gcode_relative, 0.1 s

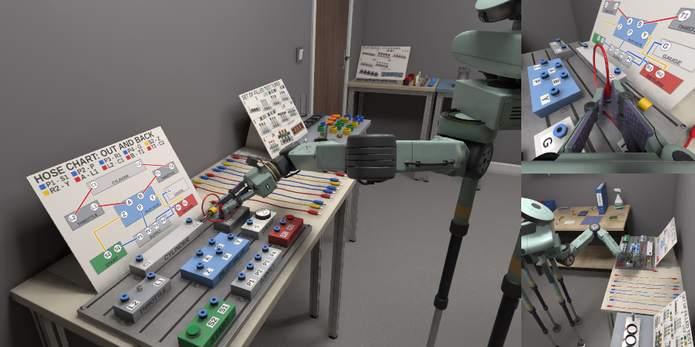R 843 -27 82, 81 41 -43, 45 -89 0, 11. Base. Camera 743 890 579, 0 -92 -40, -100 1 -3

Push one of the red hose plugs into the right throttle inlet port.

G91 G1 X0.3 Y0.1 Z-0.5 A-0.1 B0.3 C-0.1 S0.0
